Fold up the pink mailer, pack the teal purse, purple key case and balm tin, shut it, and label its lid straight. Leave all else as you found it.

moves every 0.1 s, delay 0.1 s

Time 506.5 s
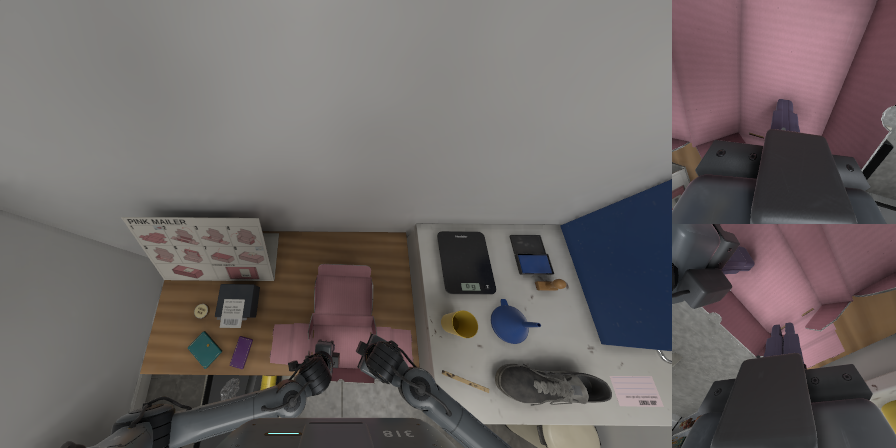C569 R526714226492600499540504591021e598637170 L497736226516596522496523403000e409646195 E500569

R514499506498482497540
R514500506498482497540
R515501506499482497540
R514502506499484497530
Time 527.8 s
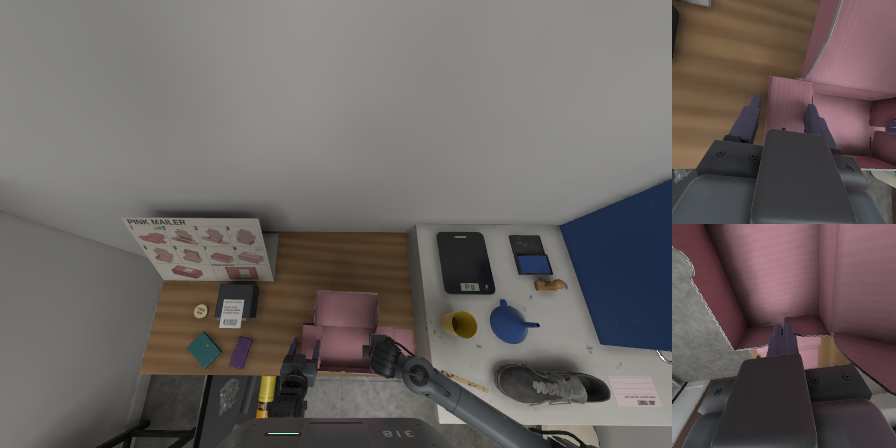C569 R532725226500600501504499600001e605637183 L478719232516575564599490486062e440617136 E500569

L499505502500509491500
L499504501499506495500
hold
hold
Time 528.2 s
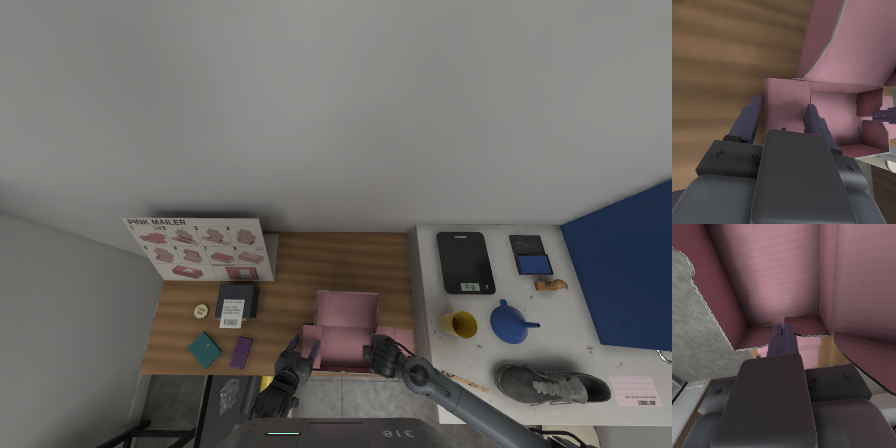C569 R532725226500600501505499600001e605637183 L478720232529573561596481477062e432619138 E500569

L499502498500502498482
R502509497 L500503498500504495500
L500502497
L501502497499502500500
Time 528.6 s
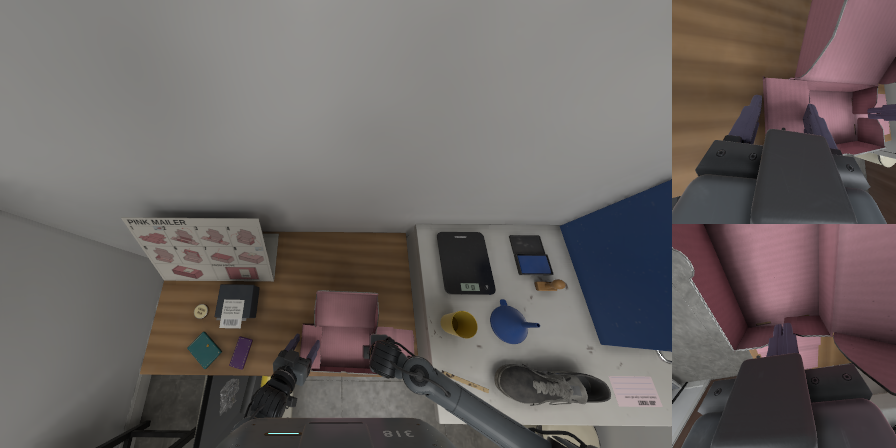C569 R532725226500600501504499600001e605637183 L479720232535571561594476474048e428620139 E500569

L506502497499501500500
L512502497
L517502497499499501500
L518505497499498503500
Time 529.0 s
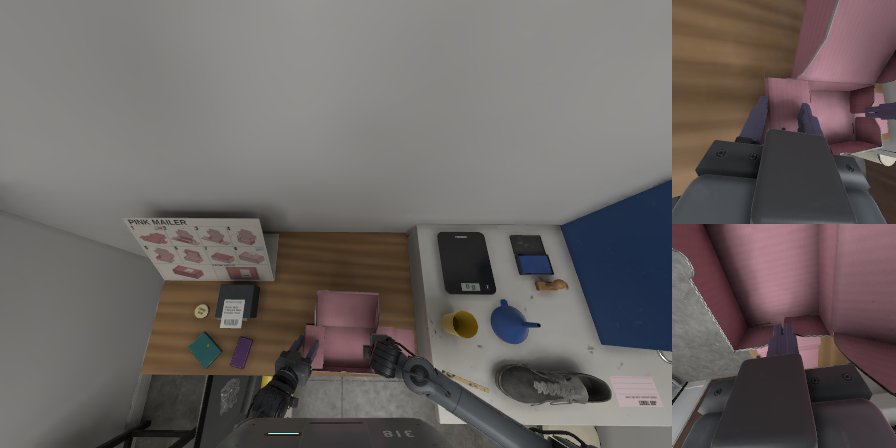C569 R533725226501600501505499600001e606637183 L481719232533572561594478475045e431620138 E500569

L519507497499497504500
L518509497499496504500
L513511497498497502500
L506511497
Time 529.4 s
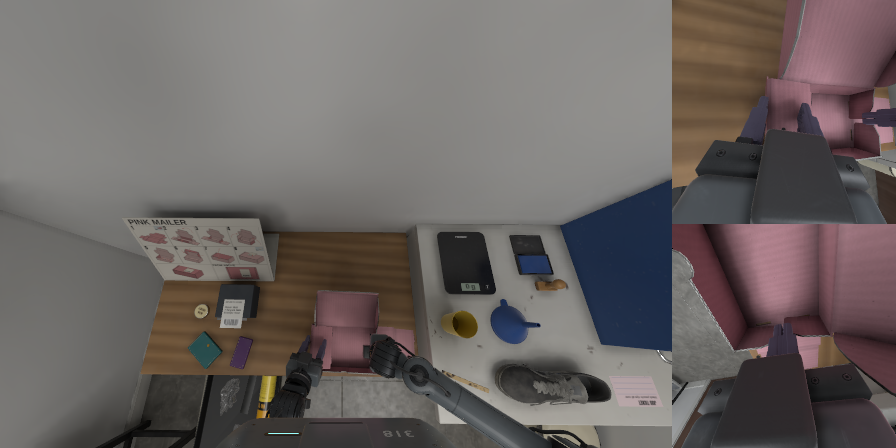C569 R532725226500600501505499600002e605637183 L487720231524574563597485480045e440619138 E500569

hold
hold
L502506499501497503479
L500513499502494506500
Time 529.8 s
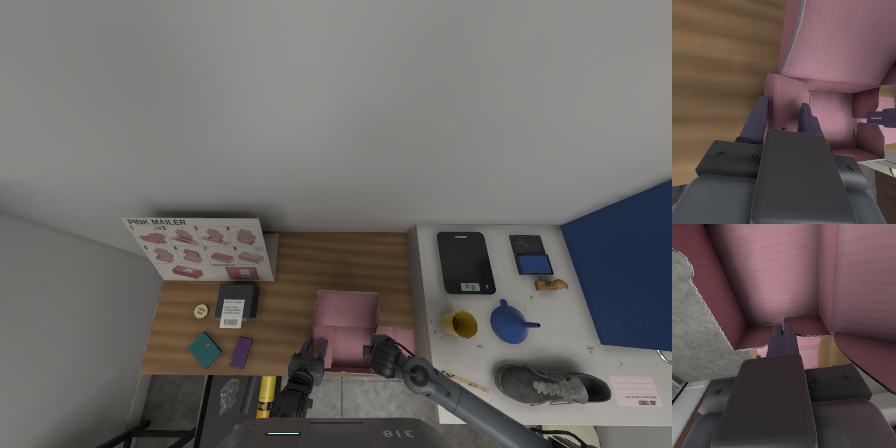C569 R532725226500600501505499600002e605637183 L487722232522574563597487482044e443620138 E500569

L496514499502494507500
L491513499501494507500
L493513499499495505500
L496513500499496504490
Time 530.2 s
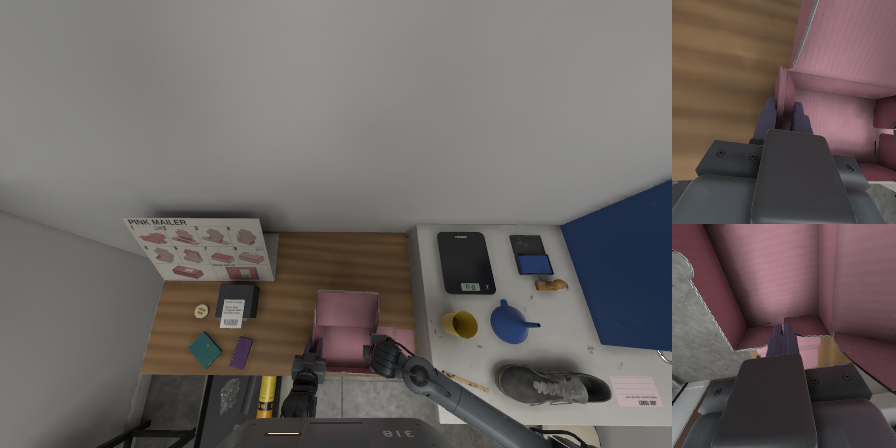C569 R532725226500600501505499600002e605637183 L484727232509574566600496491024e450622140 E500569

L495509500500498505476
L498507500500499505500
R502509497 L498507499499500504500
hold
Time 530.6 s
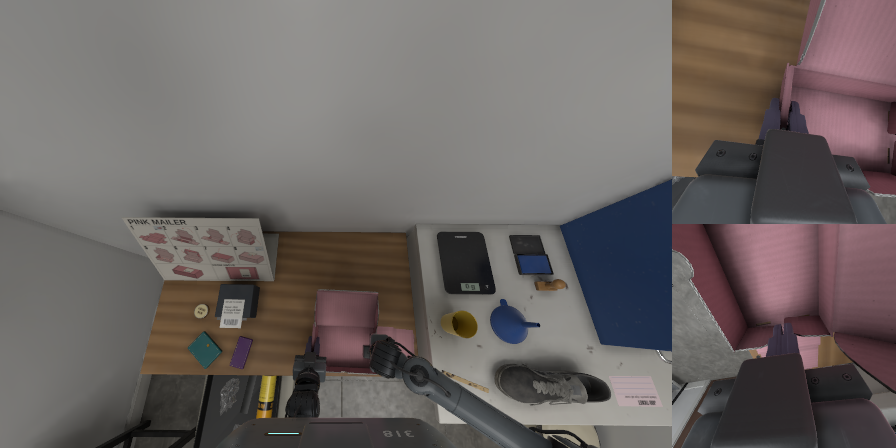C569 R532725226500600501505499600002e605637183 L483729232503574567600501494015e452622141 E500569

hold
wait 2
L498513500500501504508
L498519500500501505500
L497522500
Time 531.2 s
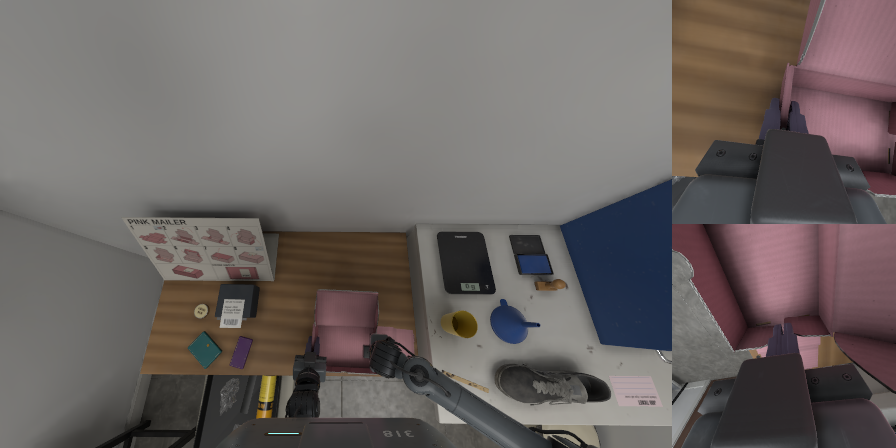C569 R532725226500600501505499600002e605637183 L483729232503574568600502494015e453623142 E500569

L497522499498500505508
L496520499
L496514500498501504508
L496512500
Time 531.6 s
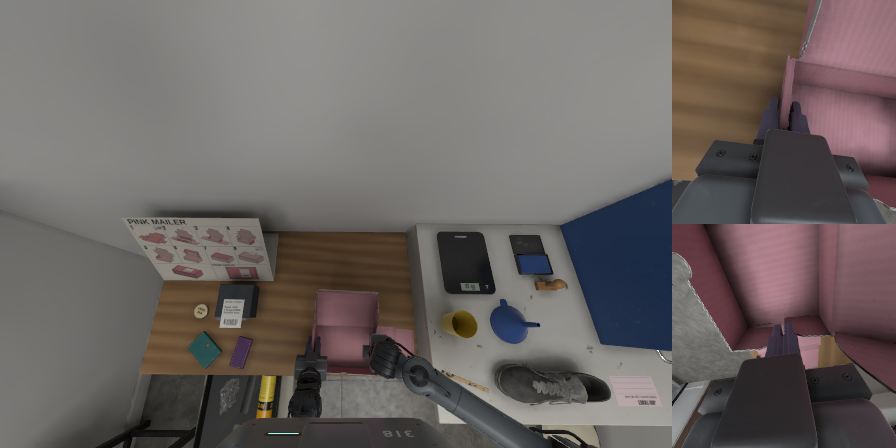C569 R532725226500600501505499600004e606637184 L483733232501575566600504493018e454624143 E500569

L496510501502500502508
hold
hold
L496510501503500503500
hold
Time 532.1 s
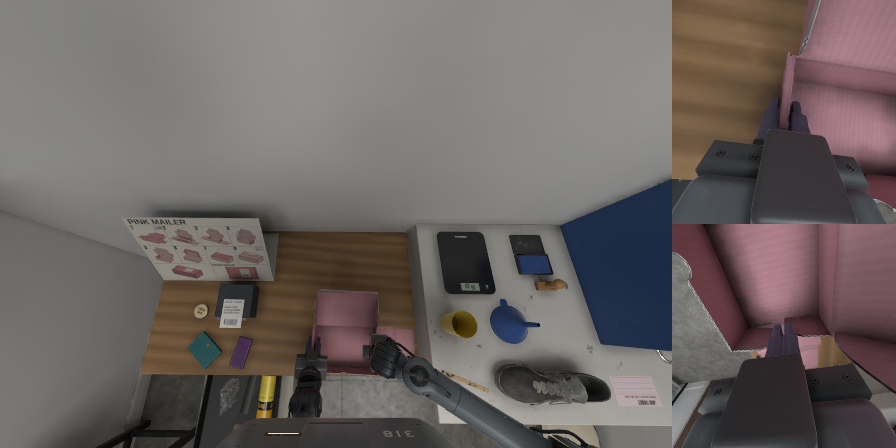C569 R532725226500600501505499600004e606637184 L483733232501576565600505493019e454624144 E500569

L496511501503499503500
L495511501e499509508
L495511501503499503500e498509508
hold
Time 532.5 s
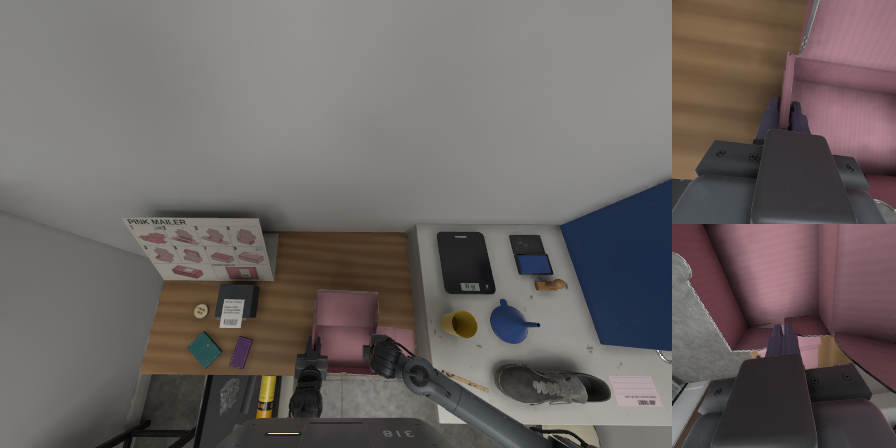C569 R532725226500600501505499600004e606637183 L483733232500576565600506493019e453625144 E500569

hold
L495512501
hold
L495513501
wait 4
L497506501504499501490
L498499501504499499500
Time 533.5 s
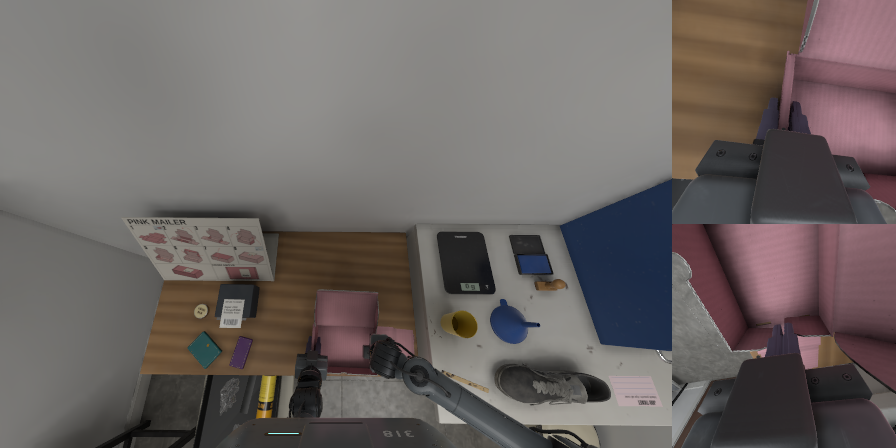C569 R532725226500600501505499600003e606637183 L483733232501577564600505493019e453625144 E500569

L498497502
L498497502
L498497501503500501491
L499497501503501502493
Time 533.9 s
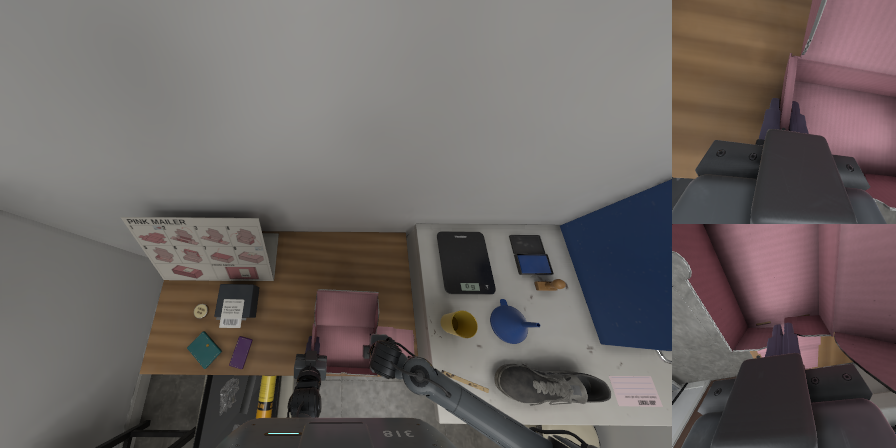C569 R532725226500600501505499600004e606637183 L482732232501576565600503494013e452624143 E500569

L499498501503501502493
L499499501503501501493
L499500501503501501493
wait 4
L498500501
hold
hold
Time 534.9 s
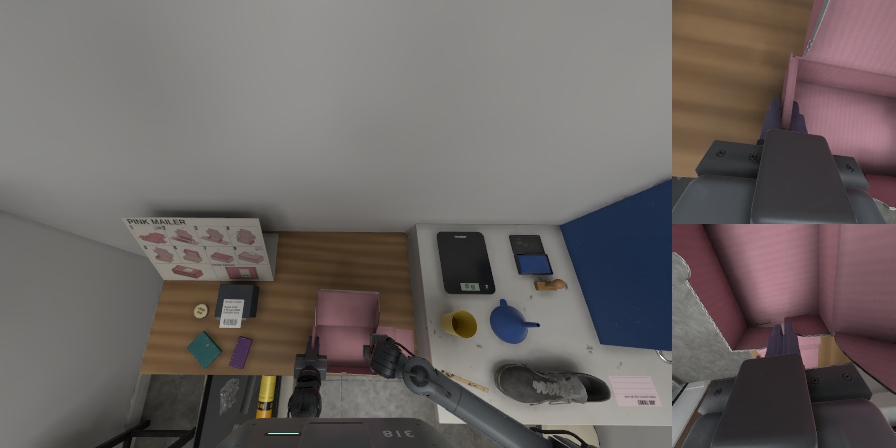C569 R533725226500600501505499600004e606637183 L482732232501576565600504494013e452624143 E500569

L496502502505500502507
L496505502507500503500
L495506503
L495506502506499504507
L495509502
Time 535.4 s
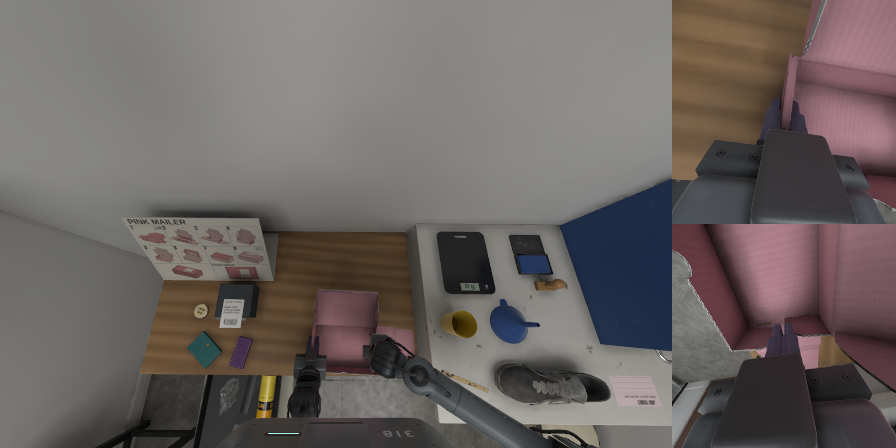C569 R532725226500600501505499600004e606637184 L482733232501575566600505494014e452625144 E500569

L495511502505499503507
L495511502504499503500
L495511502504499503507
hold
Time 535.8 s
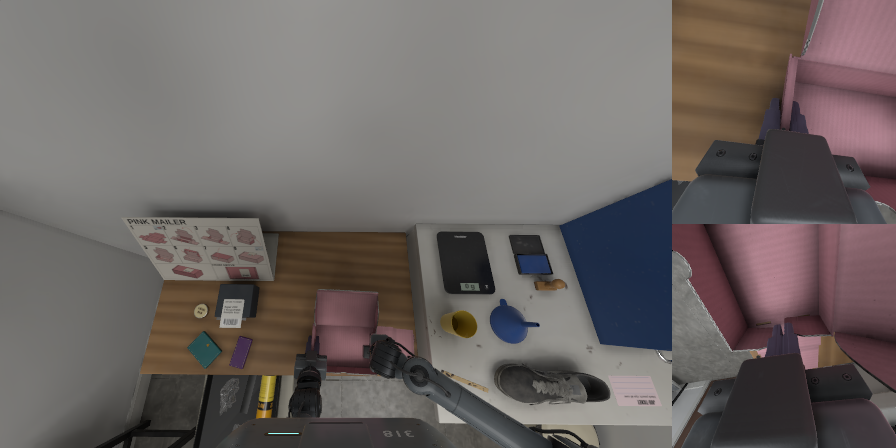C569 R532725226500600501505499600004e606637184 L482733232500574567600506494015e453625144 E500569

hold
hold
L496507502504499502490
L496504502
L496501501
